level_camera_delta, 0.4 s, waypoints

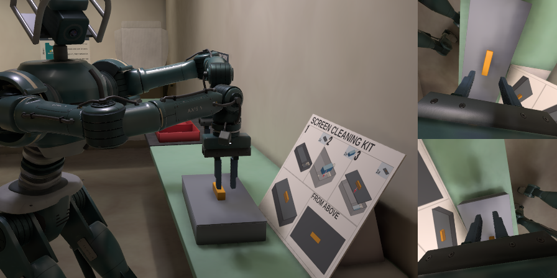R 42 381 1125, 0 100 0, -99 0 -15, 24. L 30 344 1306, 0 100 1, 99 0 15, 54. Base. Camera 532, 0 23 97, 100 0 0

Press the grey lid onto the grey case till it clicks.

done
